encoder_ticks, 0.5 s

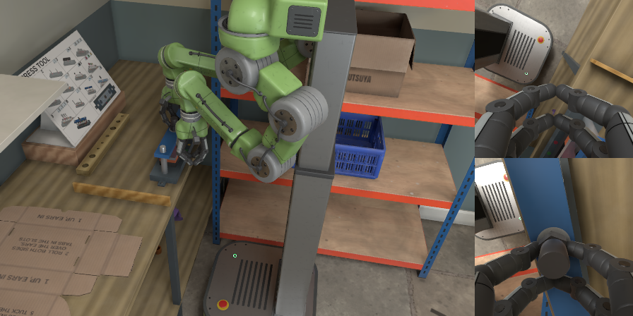R joints -15 -57 96 65 48 -132 75, 371 -122 137, 1 0 -100, 98 -20 1, 22, tips 19 -19 146, 18 19 146, -18 5 142, -18 -6 142. L joints -31 -67 75 107 115 154 -10, 252 97 162, 0 0 -100, 91 41 0, 0, tips 18 8 145, 18 -5 146, -18 -6 146, -18 7 146. Torso joints 759. Base. Camera -54 1106 985, 13 -78 -62, -98 -19 3
1880,1402,3142,2793,2594,548,2897,22,19,-19,146,18,19,146,-18,5,142,-18,-6,142,1701,1291,2902,3262,3352,3801,1929,0,18,8,145,18,-5,146,-18,-6,146,-18,7,146,759,0,0,2048

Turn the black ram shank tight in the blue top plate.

1871,1379,3146,2810,2597,548,3183,8,19,0,138,18,-10,133,-18,-8,134,-18,8,135,1700,1291,2901,3264,3352,3801,1930,0,18,5,144,18,-1,144,-18,-2,144,-18,3,144,759,0,0,2048
